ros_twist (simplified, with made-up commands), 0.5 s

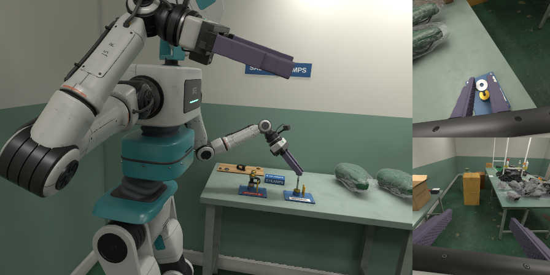R 398 -379 1303, 96 -1 -29, -4 -99 -11, 128. L 549 422 864, 69 -15 -71, -22 -98 0, 26. Base. Camera 376 -888 1285, -20 95 -22, 98 21 5

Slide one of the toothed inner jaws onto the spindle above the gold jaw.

right_twist: {linear: {x: 0.000, y: 0.000, z: 0.000}, angular: {x: 0.00, y: 0.00, z: 0.00}}
right_gripper: {position: 0.128}
left_twist: {linear: {x: -0.001, y: 0.000, z: -0.058}, angular: {x: 0.00, y: 0.00, z: 0.00}}
left_gripper: {position: 0.000}
cmd_vel: {linear: {x: 0.000, y: 0.000}, angular: {z: 0.000}}
